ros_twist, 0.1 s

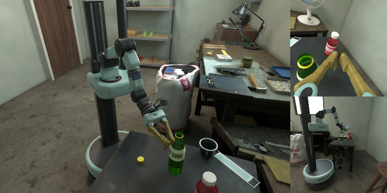R 557 17 720, 91 3 -41, 8 -99 10, 6. Camera 918 -297 1167, -75 45 -49, 51 86 0

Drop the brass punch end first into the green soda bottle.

twist: {linear: {x: -0.060, y: 0.143, z: 0.143}, angular: {x: 0.30, y: -0.91, z: 0.28}}
gripper: {position: 0.004}
